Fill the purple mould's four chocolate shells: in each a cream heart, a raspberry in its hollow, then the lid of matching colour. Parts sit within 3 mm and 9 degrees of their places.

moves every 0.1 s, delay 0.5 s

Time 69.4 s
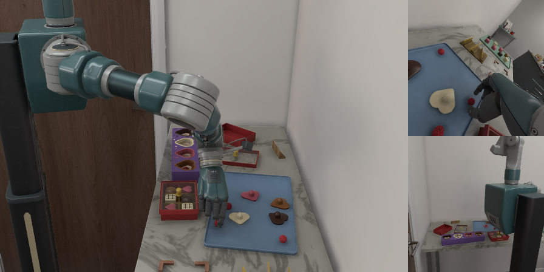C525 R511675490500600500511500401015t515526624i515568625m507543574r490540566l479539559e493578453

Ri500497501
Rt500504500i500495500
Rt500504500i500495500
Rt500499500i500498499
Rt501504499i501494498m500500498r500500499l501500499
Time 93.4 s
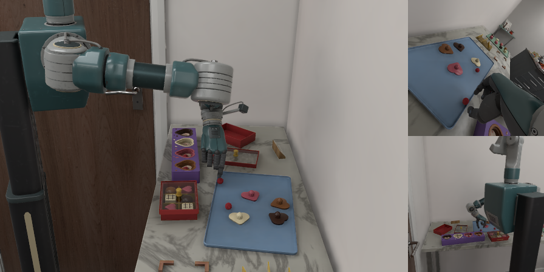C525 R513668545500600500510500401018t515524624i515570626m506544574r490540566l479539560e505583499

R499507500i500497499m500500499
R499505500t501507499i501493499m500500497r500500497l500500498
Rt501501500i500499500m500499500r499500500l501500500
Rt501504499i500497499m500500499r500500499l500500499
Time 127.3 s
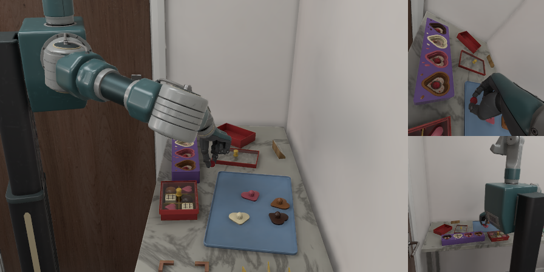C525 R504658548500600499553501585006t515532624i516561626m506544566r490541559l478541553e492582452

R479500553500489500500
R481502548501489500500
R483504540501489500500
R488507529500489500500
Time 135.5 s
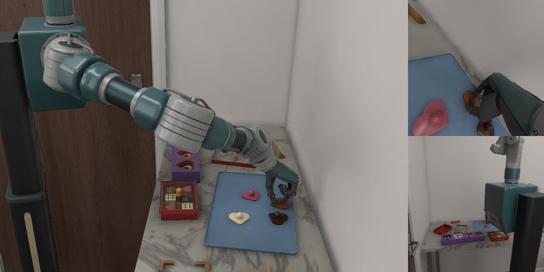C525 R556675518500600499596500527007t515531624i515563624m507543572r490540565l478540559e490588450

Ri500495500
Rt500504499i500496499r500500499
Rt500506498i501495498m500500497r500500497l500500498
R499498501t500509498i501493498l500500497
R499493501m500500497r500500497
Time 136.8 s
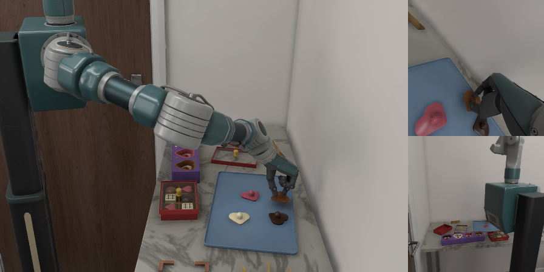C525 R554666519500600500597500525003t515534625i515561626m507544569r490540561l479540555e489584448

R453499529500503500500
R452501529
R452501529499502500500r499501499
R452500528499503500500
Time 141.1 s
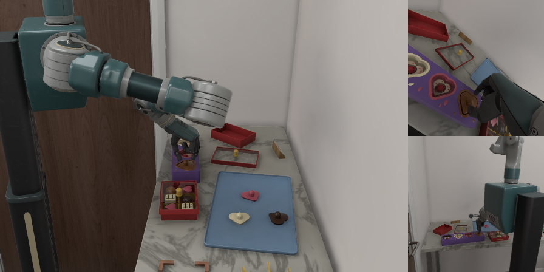C525 R489661555500600500600500507016t515525624i515569625m506543572r490539565l479538558e503590484

R536499468499499500500
R535499468
R535499468
R534499468
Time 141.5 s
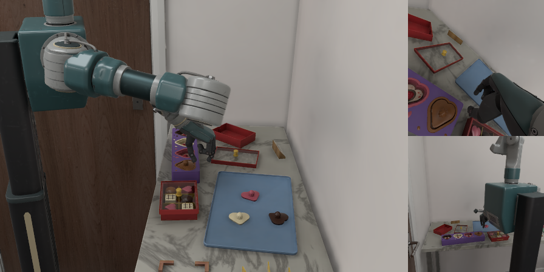C525 R503658543500600500600500508017t515524624i515569625m506543574r490540566l478539559e499582465

R534499468
R535499468
R535499468e487493484
R535500468500499500500e489493487
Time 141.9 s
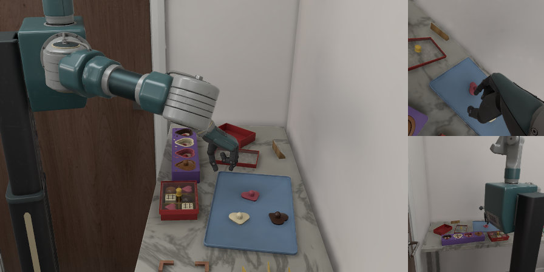C525 R519658529500600499600501509017t515524624i515569625m507543574r490540566l478539559e492577450

R533503468e492496491
R530508471
R526514475500500499500
R518517484
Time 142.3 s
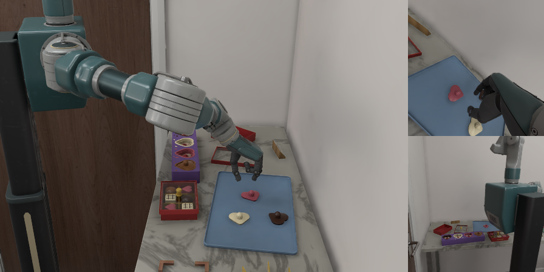C525 R535658516500600499600500509017t515524624i515569625m507543574r490540566l478539559e485575442

R509517492
R503513498
R499508500
hold
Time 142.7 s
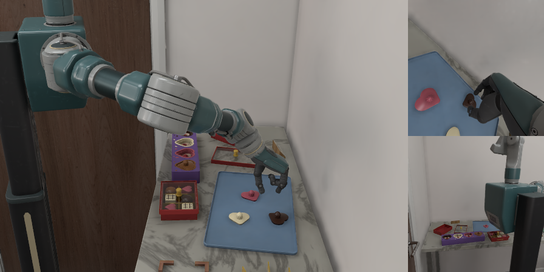C525 R549662503500600500600500510017t515524624i515569625m507543574r490540566l478539559e483574439

R498500500500499500500
R499499500
hold
hold
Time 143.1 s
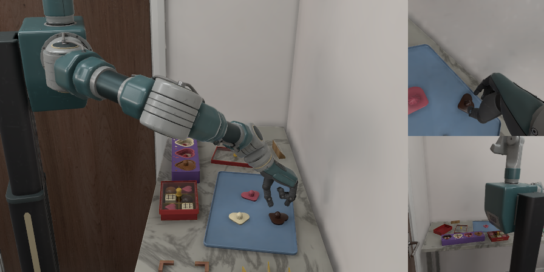C525 R552668501500600500600500510017t515524624i515569625m507543574r490540566l478539559e484577441

hold
R498504501
R498510501
R499513500
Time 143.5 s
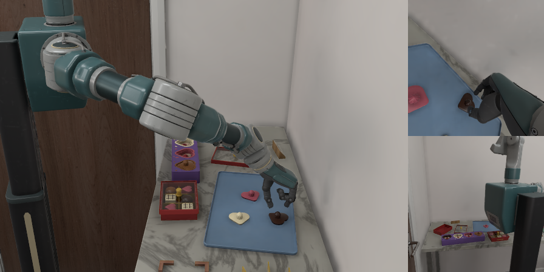C525 R552668501500600500599500511017t515524624i515569625m507543574r490540566l478539559e484577440

R499512500t500502500i500498500
R498510501
R499506501t500506499i500495499m500500497r500500498l501500498
Rt500499500i499500500m499500500r499500500l501500500
Rt500503499i500497499m500500499r500500499
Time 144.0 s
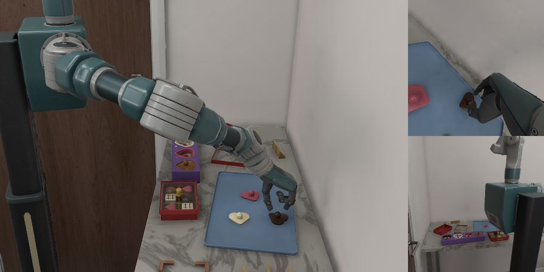C525 R552671501500600500599500511017t515524624i515569625m507543574r490540566l478539559e485579441

Rt500500501i500500501m500500502r500500501l500500501
Rt500503501i500497501
hold
Rt499505500i500495500
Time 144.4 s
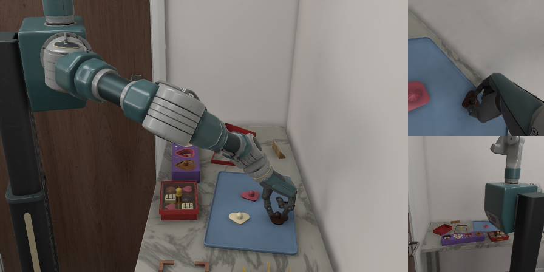C525 R552675501500600500599500511012t515527624i515566625m506543573r490540565l479539559e485580442

Rt500506500i501493500
Rt500506500i501493500
Rt500501499i500498499
Rt501505498i501494498m500500498r500500499l500500499
Rt501507497i501493497m500500497r500500497l500500497
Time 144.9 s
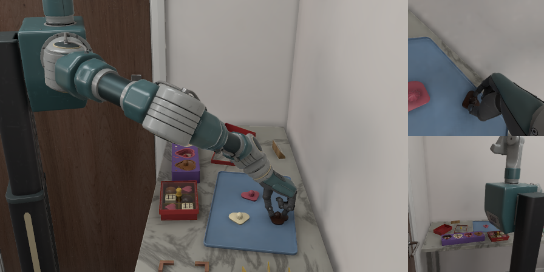C525 R552675501500600500599500511009t515529625i515564626m506543574r490540566l479539559e485580442

R498495501t501508498
R498490501500499500500m500500497r500500497
R498481503500496500500m500500497r500500497l501501498
R496475506500494500500m500500497l501501498
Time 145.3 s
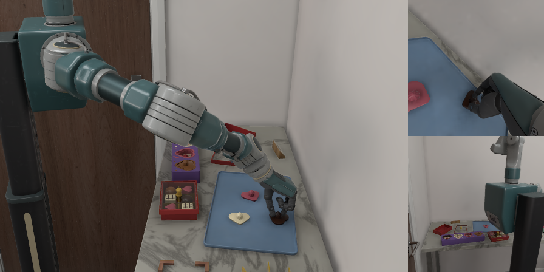C525 R552674501500600500599500511005t515532625i516561626m506543575r490540566l479539559e485580442

R491470516500494500500m500500497r500500497l501501498
R485471526500494500500e501486500
R480478537500493500500m500500497r500501498l500501498e506490506
R476487544500493500500e510496512
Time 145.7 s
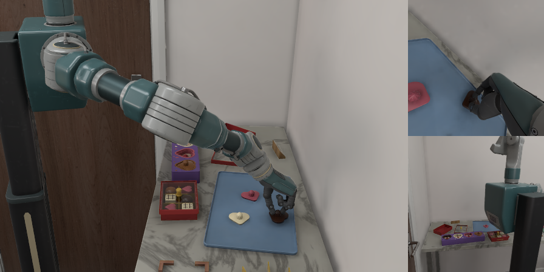C525 R552672501500600500599500512004t515533624i516560625m507543571r490540562l479539556e484578441

R474495548500493500500e515500517
R473498549500493500500
R473500549500493500500
R473500548500494500500
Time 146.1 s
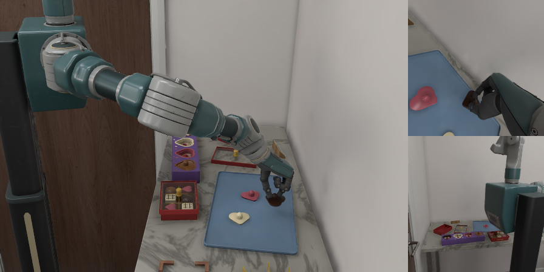C525 R548660509500600500598500521004t515533624i516560625m507544568r490540560l479540554e484573441

R472500548500494500500
R472500549500493500500e518504532
R473500549500493500500e518503537
R473499549500493500500
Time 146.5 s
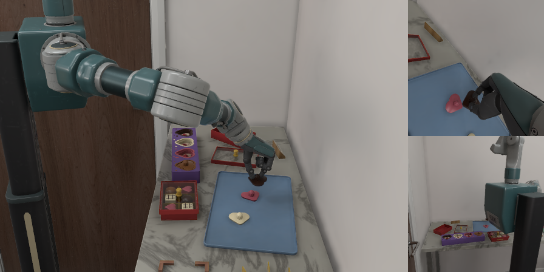C525 R536658528500600500595500531004t515533624i516560625m507544566r491541559l479541553e491574450

R473500548500493500500
R473500547500493500500
R472500548501494500500
R472499548501494500500
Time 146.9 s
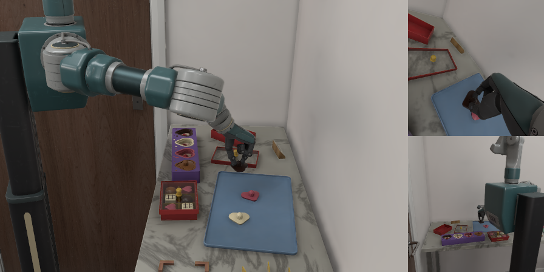C525 R524658549500600499591500541004t515533624i516560625m507544566r491541559l479541553e499576464

R473500548500493500500
R473500548500493500500
R473500548500493500500
R473500548500494500500
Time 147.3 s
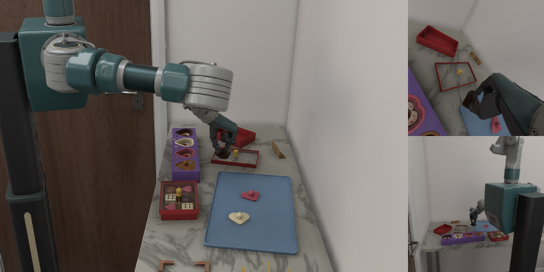C525 R512658569500600499587500550004t515533624i516560625m507544566r491541559l479541553e504579482

R472500548500494500500
R473500547500493500500
R475501543501493500500
R478502538501493500500
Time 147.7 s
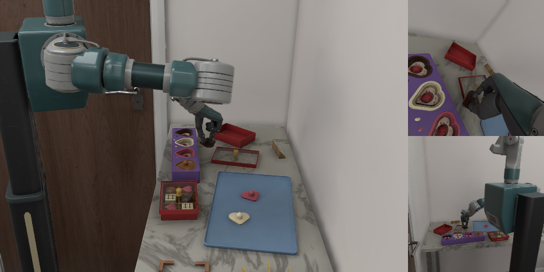C525 R500658589500600500581500558004t515533624i516560625m507544566r491541559l479541553e505582502

R483504529500493500500e491511523
R488505520500494500500e492519513
R493506510500494500500e495519503
R497505504501495500500e498513498
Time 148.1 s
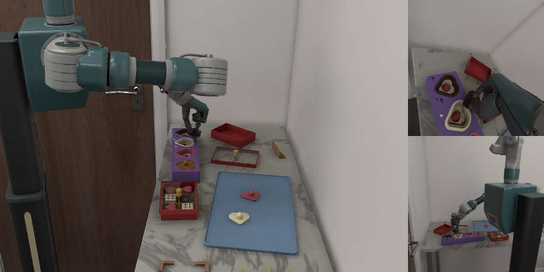C525 R489659609500600499575501566004t515533624i516560625m507544566r491541559l479541553e501584521

Re500507496
hold
hold
hold
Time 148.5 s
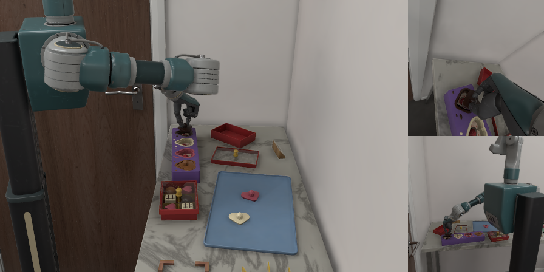C525 R482661620500600499569501573004t515533624i516560625m507544566r491541559l479541553e497591528

hold
R499500500
hold
R499500499
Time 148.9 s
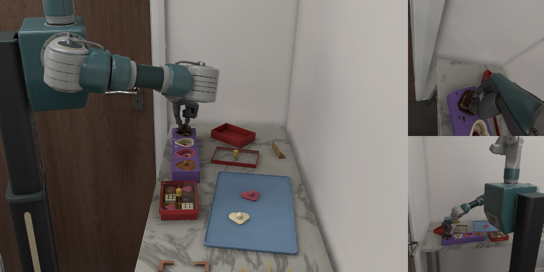C525 R482662621500600500566500575004t515533624i516560625m507544566r491541559l479541553e497592527

hold
hold
R499500500
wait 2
R499503501499498500500e499504499
R499506501499496499500e498510498
R499507500e498512496
R499507499500499500500e498512496
R499505499e498509497
